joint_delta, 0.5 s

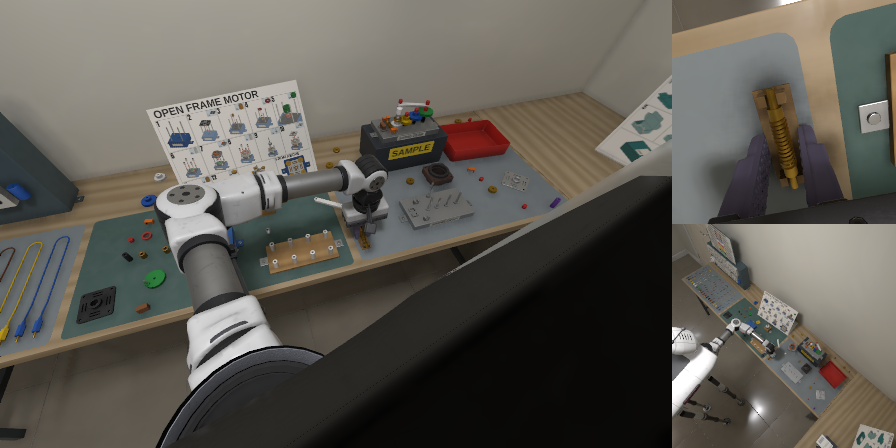R joints -8 84 102 102 98 79 99, 602 -338 23, 0 0 -100, 24 97 0, 23. Torso joints 683. Base. Head -30 52. Camera 235 -38 667, 53 -31 -79, -50 -86 0

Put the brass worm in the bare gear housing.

R500500500499500500500477
